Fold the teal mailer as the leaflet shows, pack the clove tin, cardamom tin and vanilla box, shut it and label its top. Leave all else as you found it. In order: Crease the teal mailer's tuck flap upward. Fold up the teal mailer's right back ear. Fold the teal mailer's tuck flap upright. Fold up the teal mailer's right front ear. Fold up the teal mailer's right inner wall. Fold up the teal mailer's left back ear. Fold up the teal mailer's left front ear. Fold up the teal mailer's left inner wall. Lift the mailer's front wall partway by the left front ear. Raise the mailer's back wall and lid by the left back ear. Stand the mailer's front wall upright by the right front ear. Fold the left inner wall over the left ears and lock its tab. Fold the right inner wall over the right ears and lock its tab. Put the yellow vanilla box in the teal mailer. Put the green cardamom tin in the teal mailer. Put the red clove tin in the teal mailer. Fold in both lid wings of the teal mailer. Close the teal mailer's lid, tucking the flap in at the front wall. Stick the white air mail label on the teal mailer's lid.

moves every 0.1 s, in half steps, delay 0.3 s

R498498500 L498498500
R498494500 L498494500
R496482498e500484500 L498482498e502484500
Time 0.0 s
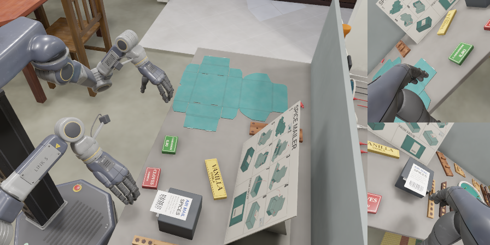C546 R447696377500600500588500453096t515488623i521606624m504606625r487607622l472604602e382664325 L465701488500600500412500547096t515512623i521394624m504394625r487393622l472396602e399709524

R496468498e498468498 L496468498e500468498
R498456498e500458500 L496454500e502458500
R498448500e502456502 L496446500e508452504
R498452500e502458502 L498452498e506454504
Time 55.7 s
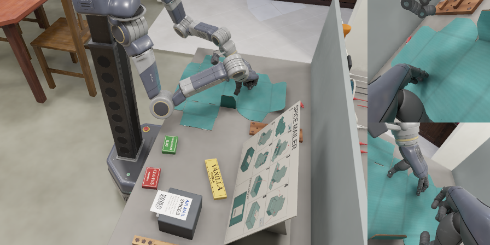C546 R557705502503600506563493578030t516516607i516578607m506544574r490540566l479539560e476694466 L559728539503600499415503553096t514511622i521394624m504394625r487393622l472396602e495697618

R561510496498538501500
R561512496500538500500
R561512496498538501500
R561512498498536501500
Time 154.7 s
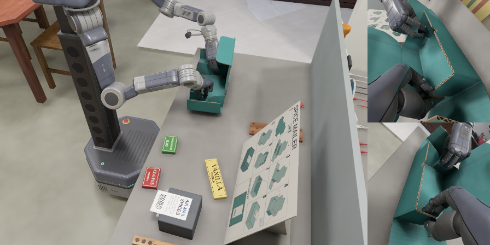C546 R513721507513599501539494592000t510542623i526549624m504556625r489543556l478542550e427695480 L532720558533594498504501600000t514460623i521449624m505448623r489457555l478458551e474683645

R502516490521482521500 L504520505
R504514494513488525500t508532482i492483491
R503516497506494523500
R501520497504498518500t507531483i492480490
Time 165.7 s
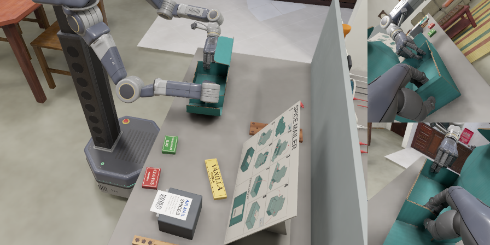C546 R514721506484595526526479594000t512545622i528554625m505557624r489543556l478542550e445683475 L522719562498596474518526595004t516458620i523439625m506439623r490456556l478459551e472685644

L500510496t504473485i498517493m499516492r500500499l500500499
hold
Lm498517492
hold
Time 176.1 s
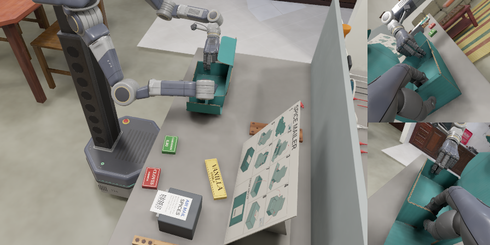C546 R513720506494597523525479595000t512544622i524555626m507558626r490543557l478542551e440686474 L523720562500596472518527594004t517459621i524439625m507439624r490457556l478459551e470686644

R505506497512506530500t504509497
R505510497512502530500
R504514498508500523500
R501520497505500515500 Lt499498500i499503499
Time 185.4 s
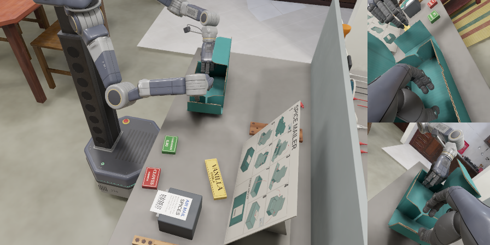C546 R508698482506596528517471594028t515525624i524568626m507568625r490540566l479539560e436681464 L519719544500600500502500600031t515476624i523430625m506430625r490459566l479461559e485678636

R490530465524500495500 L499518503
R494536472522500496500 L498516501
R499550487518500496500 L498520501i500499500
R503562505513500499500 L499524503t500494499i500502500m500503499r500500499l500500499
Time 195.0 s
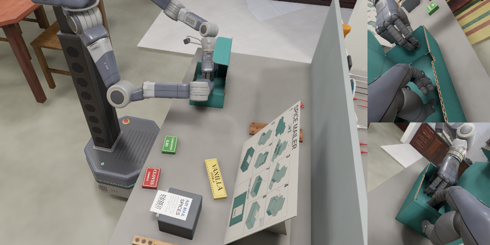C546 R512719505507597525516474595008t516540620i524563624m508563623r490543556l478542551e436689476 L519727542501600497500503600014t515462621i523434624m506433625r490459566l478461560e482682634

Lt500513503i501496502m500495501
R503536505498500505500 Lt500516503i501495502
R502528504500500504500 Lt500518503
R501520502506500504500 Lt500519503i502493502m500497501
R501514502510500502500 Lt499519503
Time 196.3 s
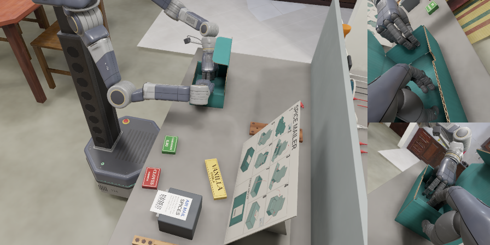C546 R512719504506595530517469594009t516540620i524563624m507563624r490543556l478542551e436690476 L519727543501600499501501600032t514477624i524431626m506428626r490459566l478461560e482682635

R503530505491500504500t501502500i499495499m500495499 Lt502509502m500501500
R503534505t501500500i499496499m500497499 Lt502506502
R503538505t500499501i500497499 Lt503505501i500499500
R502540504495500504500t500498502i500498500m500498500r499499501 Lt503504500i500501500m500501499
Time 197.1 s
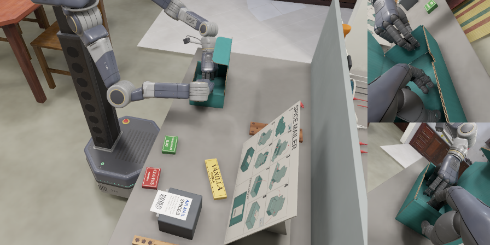C546 R512719504507597525517474595011t516538621i524564625m507564624r490544555l478542550e436689476 L519727543502600501501499600041t514483626i524425626m506430626r490459566l478461560e483681634

R501536502t500500501r500499502 Lt504497499i500506499
Rl501499501 Lt504495500i500507499
R501532502t501509497i499494498m500495498r500499503l501499502 Lt504494500i499508499
R501526502502500508500t502522490i498488495m500488495 Lt504492500i499509499
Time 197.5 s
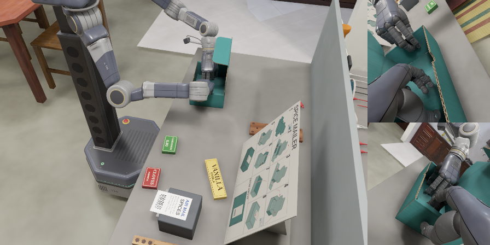C546 R513720505508597524516475596011t516536623i524562625m506562624r490543556l478542551e435690476 L519727543502600500501500600040t514483625i524425626m506430625r490459566l478461560e483681634

R501520502504500509500t504532483i497482493m499483492r500500501l500500501 Lt504491500i499510499
R501514502506500508500l500501499 Lt505490499i499510498
R501512502505498506500t505532483i497482493m499482492r500501499 Lt505489499i499511498
Rt505533482i498485494 Lt504488499i499510498
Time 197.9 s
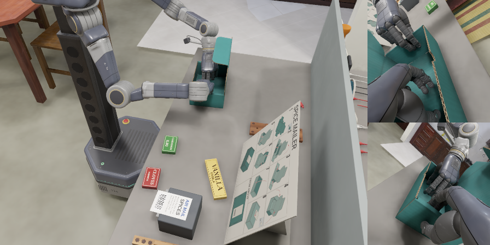C546 R513720505508597524516475595009t516538622i524562625m506562624r490542557l478541553e435690476 L519727543501600499501501600040t514483625i524425626m506430625r490459566l478461560e483681634

R502512504503500505500l500500499 Lt503488499i499502500
Rt505534481 Lt503488499i500496501
Lt503487499i500494501
R502514504498500505500t504527487i498489496m502489495r500499499 Li501494501
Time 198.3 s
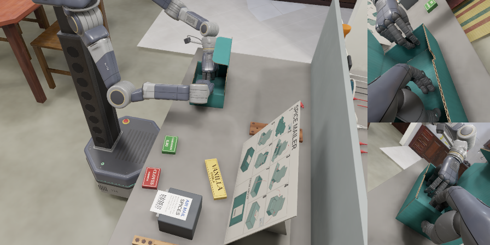C546 R512720504507596527515472595004t515539622i522557624m503557624r490544557l478542552e435690476 L520727543501600501501499600033t516481624i523436624m506430625r490459566l478461560e483681634

R502520505494500505500t503521491i499492497m502493496 Lt503486499i501494501m500501501
R502526505494502505500t502516494i499494498m502495498 Li501494501
R502532504496502506500t502513496i499495498r500500499 Lt502486499
R502538504t501511496i499496498m500496498 Lt502485498
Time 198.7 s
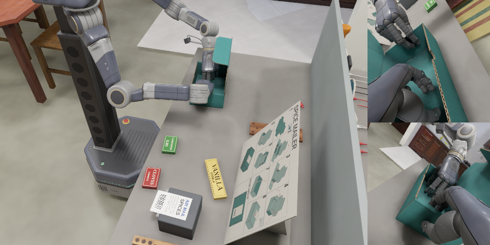C546 R512719504507596527516472595004t515539622i523557624m504557624r490544557l478541551e436690476 L520727544501600501501499600033t516480624i523434624m506429625r490459566l478461560e483681634

R502542504t501509497i499497499m500497498 Li500497501
R502544504t501508498
R501548502i500498499m500498499 Lt503485497
R501550502t500507498 Lt503485497
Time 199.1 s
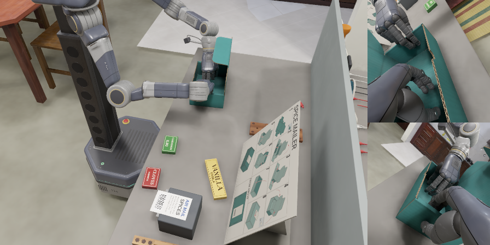C546 R513720505508597524516475596005t516538623i523558624m506558624r490544556l478541551e435690476 L520727544502600501501499600034t515478625i524430625m506429625r490459566l478461560e483681634

R501550502 Li501498501
R502550504t500506499i499498500 Lt503485497m500501500
Rt500505499m500498499 Lt503484497
hold
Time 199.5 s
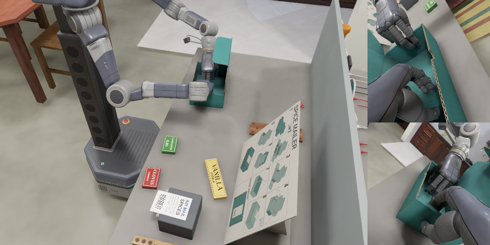C546 R513720505509597524516475596006t516538622i524558624m506558624r490544556l478541551e435690476 L519727544502600500501500600033t515478625i523429625m506430626r490459566l478461560e483681635

Li501499501
Lm500499500
R501544502t500502500i500499500m500499500r500499500 L496528495
R500536500t500500501i501500500m500499500r500500501 L497512497
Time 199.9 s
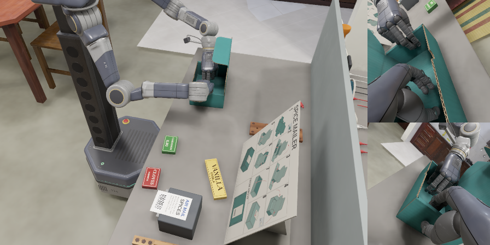C546 R513720505509597524516475596006t516538622i523558625m506559624r489544556l478541551e435690476 L519727544502600500500500600033t515478625i524429626m506431626r490459566l478461560e482681635

R500528500t500498500i500501500m500501500r500500501 L498486501t499504501m500499500
R500522500t500497500i500503500m500503500r501500500 L498454501t498511502e517478508
R500514500t500495500i499504500m500504500r500500499 L499424498500498500500t498512502i500500499e526468508
R500506500497502508500t500489501i500509500m500509500r500498502l500500501 L494408496500496500500t498508501e527466505
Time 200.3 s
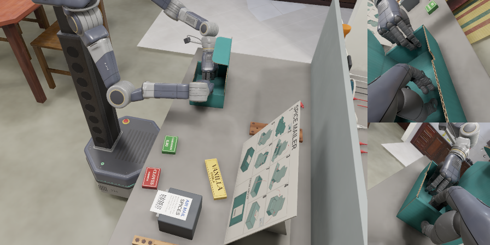C546 R513720504508597524515475596006t516538622i524559625m506559624r489545557l478541551e435690476 L519727544500600499501501600017t518463622i524431626m506430625r490459566l478461560e482682635

R501494502493500508500t500480502i500517500m500517501r500499504l501497503 L486412502500490500500i499501499e518472510
R501478502490500507500t500474502i501524500m500523501r500497506l501498505 L474432516500478500500
R497458503487500506500t500477501i500521500m500521500r501496506l501499503 L465454529500468500500t500501500
R496444506484500503500i500513500m500513500r500497504l501500502e518478481 L462474537501466502500
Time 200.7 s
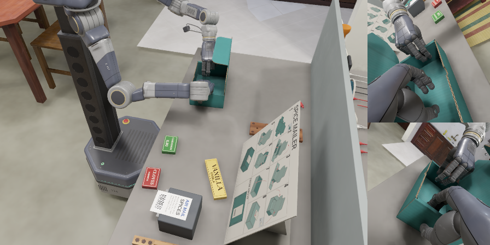C546 R513720504506597522516477596022t516530623i523566625m506566624r490543557l478541551e435690476 L518710543500600500498500600030t515475624i524430625m506430625r490459566l478461560e486677636

R496444506484500503500r500499503l500500502 L467484544501466502500
R499448503484500503500l500500502 L475490551500466500500
R492456493488508503500r500500502 L480494558500466500500
R478468477493522503500r500500501l501500502 L484494567500466500500e446516536
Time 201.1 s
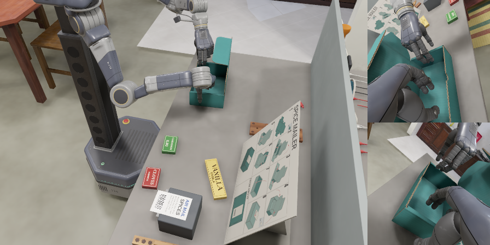C546 R513710505503599512517488598071t515504624i523590625m506590625r490540564l479539556e438687474 L512701550500600500475500597031t515476624i523430625m506430625r490459566l478461560e483677642

R472478458492532502500 L486494570502466499500
R475484445494534501500 L488494574503466501500
R484490432496534500500l500500501 L489496578501466502500
R498496419495534498500 L490496579500466500500
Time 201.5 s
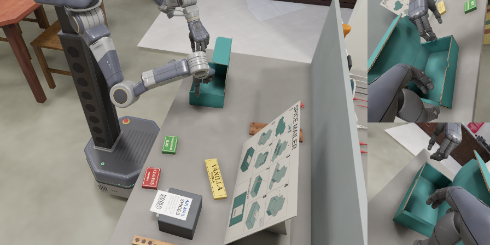C546 R510702501501600503528497596073t515503624i523590625m506590625r490540566l479539558e439685471 L508699563501600499450501587031t515476624i523430625m506430625r490459566l478461560e471681650

R509502410494534496500 L493496571500470500500
R513506404495534498500 L493498556503476501500e455502516
R515506403495532498500 L494498536503484501500e475498512
R517506402494532496500 L499500516e491500504
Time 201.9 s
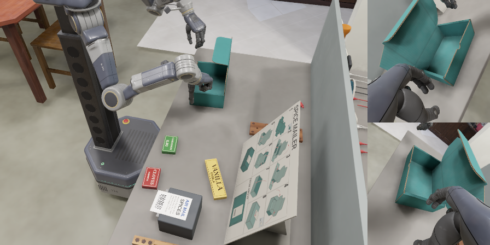C546 R508700485502600498552500585073t515503624i523590625m506590625r490540566l479539559e432687469 L506697580501600499429501571031t515476624i523430625m506430625r490459566l478461560e455686657

R517506402493532494500 Le501500502
R517506402494532496500
R518506404494532496500 L497500499500500500500
R516506405494534496500e499482478
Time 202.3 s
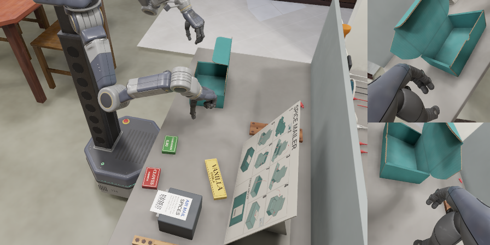C546 R512701463503600494572502569073t515503624i523590625m506590625r490540566l479539559e430685465 L505697587500600500423500564031t515476624i523430625m506430625r490459566l478461560e448686659

R516506405493532494500
R517506402493532494500
R518508404496532495500
R518512406496532495500
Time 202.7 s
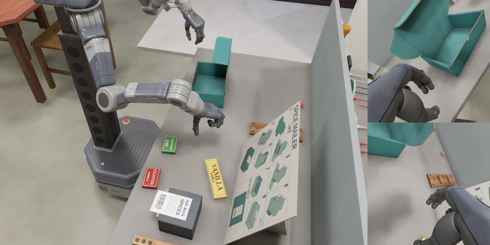C546 R516703441503599489587503549073t515503624i523590625m506590625r490540566l479539559e430681461 L505697587500600500423500564031t515476624i523430625m506430625r490459566l478461560e448686659

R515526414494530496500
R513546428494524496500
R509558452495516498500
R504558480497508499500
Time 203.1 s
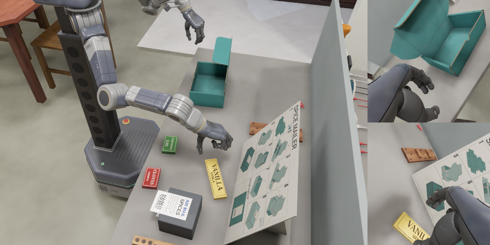C546 R520705419503599486597501526073t515503624i523590625m506590625r490540566l479539559e432676457 L505697587500600500423500564031t515476624i523430625m506430625r490459566l478461560e448686659

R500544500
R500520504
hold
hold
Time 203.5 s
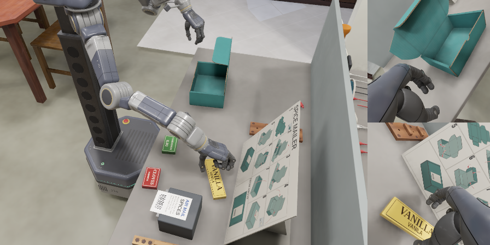C546 R522718410502599484599501516073t515503624i523590625m506590625r490540566l479539559e435674457 L505697587500600500423500564031t515476624i523430625m506430625r490459566l478461560e448686659

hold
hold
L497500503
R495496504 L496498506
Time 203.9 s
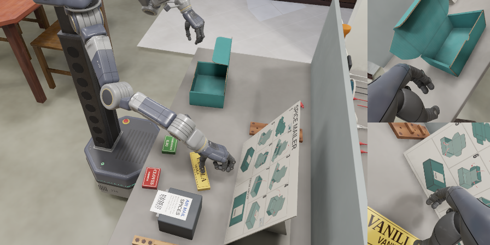C546 R522719410502599483599500516073t515503624i523590625m506590625r490540566l479539559e435675458 L505697587500600500423500564031t515476624i523430625m506430625r490459566l478461560e448686659

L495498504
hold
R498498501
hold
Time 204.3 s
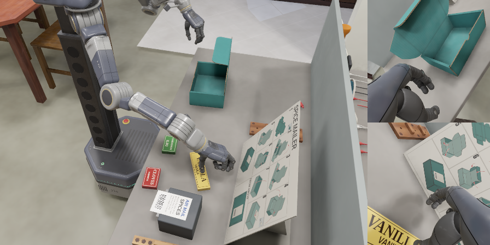C546 R522719410502599483599500516073t515503624i523590625m506590625r490540566l479539559e435675458 L505697587500600500423500564031t515476624i523430625m506430625r490459566l478461560e448686659

hold
R489498505502500499500
R476498511504500500500
R462498518507498501500
R450498521510498502500
R450498521512498501500e466518502
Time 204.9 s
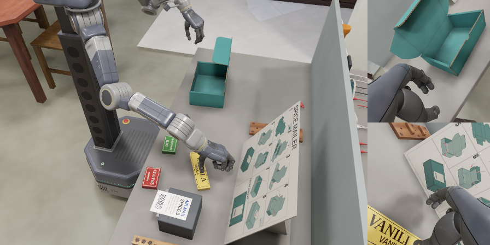C546 R521719410503599484599500516073t515503624i523590625m506590625r490540566l479539559e434676458 L505697587500600500423500564031t515476624i523430625m506430625r490459566l478461560e448686659

R459498517510500502500
R474500510505500502500
R489500505
R497498503 L499500503
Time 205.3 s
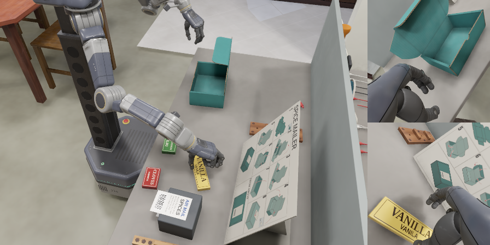C546 R512719415502600490598500517073t515503624i523590625m506590625r490540566l479539559e427681459 L505697587500600500423500564031t515476624i523430625m506430625r490459566l478461560e448686659

hold
Rt500502500i500499500m500499500
R498508501t500506500i500495500m500495500
R498522501502502499500
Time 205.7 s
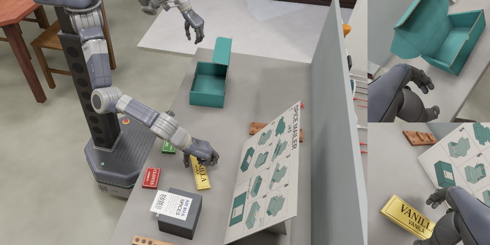C546 R508719416501600493598500517073t515503624i523590625m506590625r490540566l479539559e425682460 L505697587500600500423500564031t515476624i523430625m506430625r490459566l478461560e448686659

R498530501t499506500i500495500m500495500
R498532501t499505500i500495500m500495500
R499526503t500505500i500495500m500495500
R499516503t500504500i500495500m500495500
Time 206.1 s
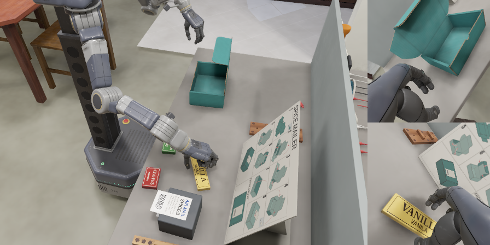C546 R508722416501600494599500517063t516508624i523586625m506586625r490540566l479539559e425683461 L505697587500600500423500564031t515476624i523430625m506430625r490459566l478461560e448686659

R498506501t500504500i500495500m500495500
Rt500504500i500495500m500495500
Rt500504500i500495500m500495500
Rt500504500i500495500m500495500
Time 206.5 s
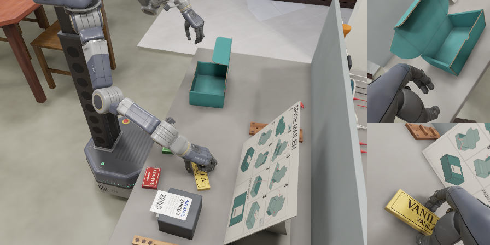C546 R508727416501600494599500517052t515514624i523580625m506580625r490540566l479539559e425684462 L505697587500600500423500564031t515476624i523430625m506430625r490459566l478461560e448686659

Rt500504500i500495500m500495500
Rt500501500i501500500m500499500
Rt500505499i500499499m500498499r500500499
Rt501510498i500497499m500497498r500500497l501500497
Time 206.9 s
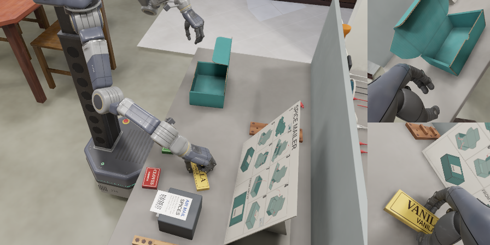C546 R508727416501600493599500517043t515517624i524574625m506574626r490540566l479539559e425684462 L505697587500600500423500564031t515476624i523430625m506430625r490459566l478461560e448686659

Rt501512498i499495499m500495498
Rt501510499r500500497
Rt500510499i499494500m500494499r500500497l501500498
R499482503l501500498
R499456503r500500497l500500498
R498428505t501511498r500500497l500500498
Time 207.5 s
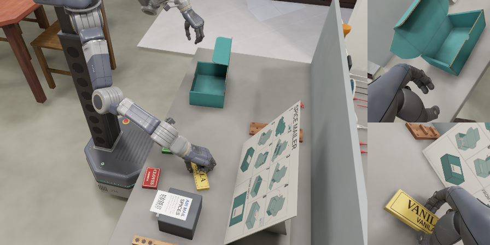C546 R508727416501600493599500517041t515519624i524574625m506574625r490540563l479539557e425684462 L505697587500600500423500564031t515476624i523430625m506430625r490459566l478461560e448686659

R500404513500502500500
R502408539500504500500i500495499r500501498l500501498
R507432572500506500500
R509458597500508500500e492524526
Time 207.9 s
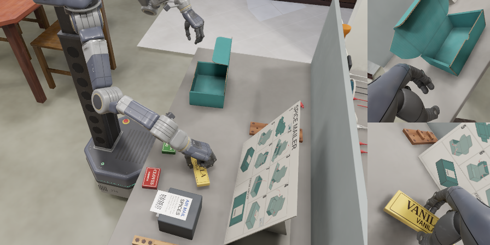C546 R508719416501600493599500517040t515518624i523574626m506574625r490540560l479539554e425683461 L505697587500600500423500564031t515476624i523430625m506430625r490459566l478461560e448686659

R511478610500508500500r500501499l500501499e493528532
R510490612501508502500
R510494612501510502500
R511496610500510500500r499501499l500501499
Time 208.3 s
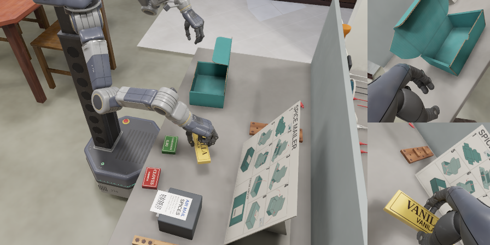C546 R510703430501600493599500512040t515519624i524574626m507574625r490540558l479540552e424685463 L505697587500600500423500564031t515476624i523430625m506430625r490459566l478461560e447686659

R510498612500508500500
R510498612500508500500
R509496610502510499500r500502499
R509496610502510499500
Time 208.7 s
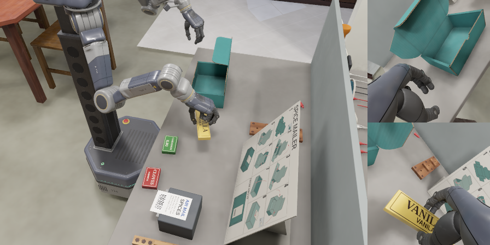C546 R512702455500600493600500505040t515519624i524574625m507574625r490541557l478541551e424692472 L505697587500600500423500564031t515476624i523430625m506430625r490459566l478461560e447686659

R511498610501508502500e522504519
R511498610501508502500e529498515
R511496610500510500500e533496520
R510496612502510499500e539494522
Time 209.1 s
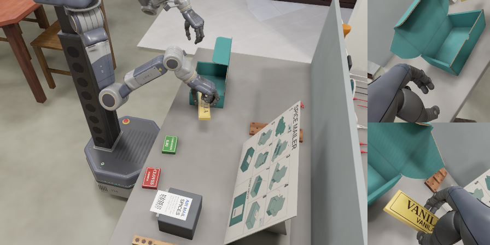C546 R515701480500600493600500497040t515519624i524574625m507574625r490543556l478542551e426695480 L505697587500600500423500564031t515476624i523430625m506430625r490459566l478461560e447686659

R509496610500508500500
R511498610500508500500
R511500610502510499500
R509506592502508499500
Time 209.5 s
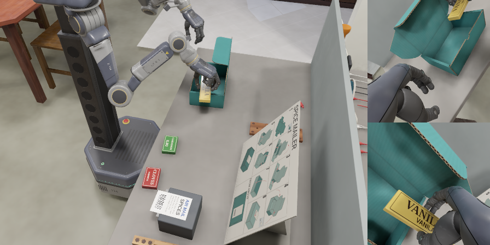C546 R517701504499600493600500490040t515519624i524574625m507574625r490543556l478542551e433695484 L505697587500600500423500564031t515476624i523430625m506430625r490459566l478461560e447686659

R508514565500506500500
R503514536
hold
hold
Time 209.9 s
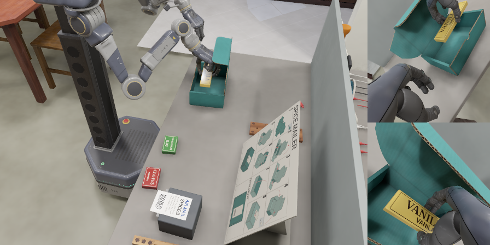C546 R520702527499600493599500484040t515519624i524574625m507574625r490543556l478542551e444692491 L505697588500600500423500564031t515476624i523430625m506430625r490459566l478461560e447686659

hold
hold
hold
R498500496
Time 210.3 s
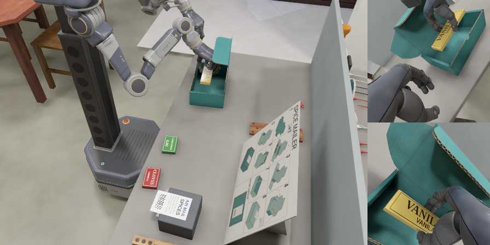C546 R521704532498600493598500483040t515519624i524574625m507574625r490543556l478542551e446691493 L505697588500600500423500564031t515476624i523430625m506430625r490459566l478461560e447686659

hold
hold
R497500499
R502516499
R506534499
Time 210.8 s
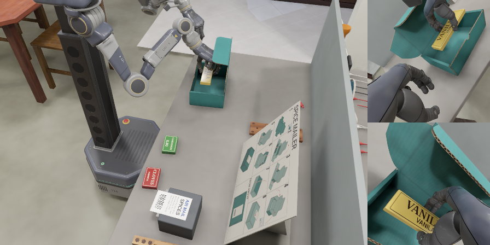C546 R521704532498600493598500483040t515519624i524574625m507574625r490543556l478542551e445691493 L505697588500600500423500564031t515476624i523430625m506430625r490459566l478461560e447686659

R504554500e479512498
R503568501e471516498
R500574500e467518504
R497570499e468518506
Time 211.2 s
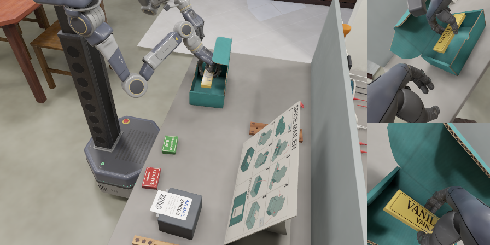C546 R522709532498600493598500483040t515519624i524574625m507574625r490543556l478542551e444692494 L505697588500600500423500564031t515476624i523430625m506430625r490459566l478461560e447686659

R497548499e479512503
R497522499
hold
hold
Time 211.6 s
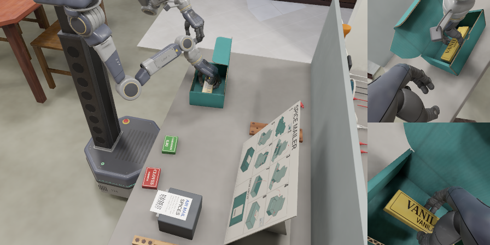C546 R522725532498600493598501483040t515519624i524574625m507574625r490543556l478542551e437696494 L505697588500600500423500564031t515476624i523430625m506430625r490459566l478461560e447686659

hold
Rt501505499i500497499m500497499
Rt500499500i500499500m500499500
Rt500499500i500502500m500502500
Rt500498500i500503500m500503500
Rt500497500i500504500m500504500
